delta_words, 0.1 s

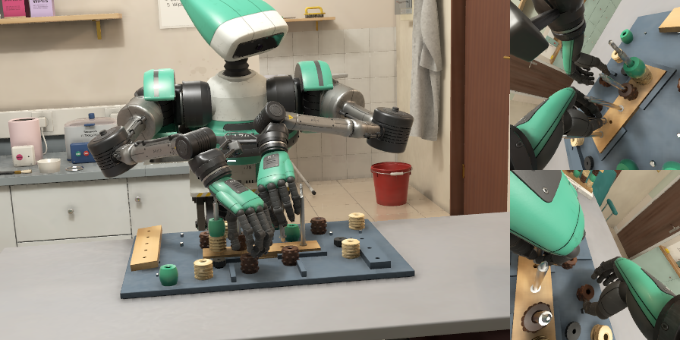R -31 423 1340, 0 100 1, 82 1 -58, 47, tips 15 16 125, 22 77 126, 4 77 126, -12 78 122, -27 80 109. L 29 404 1445, 21 98 -2, 17 -1 99, 0, tips 16 -40 125, 21 -54 124, 4 -57 126, -13 -50 121, -27 -52 109. Base. Camera 490, -1 20 98, 100 5 0

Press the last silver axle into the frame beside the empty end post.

R right 0 close 1t500500500m500499500l500500500 L right 1 down 5 close 1t498495498i500502500m500505498r500500500l500500500 B500500500
